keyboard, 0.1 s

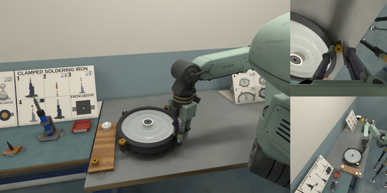R 116 392 425, 0 100 0, 55 0 -84, 24. Base. Camera 493, -2 47 88, 100 4 0

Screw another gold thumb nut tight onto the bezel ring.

> z10
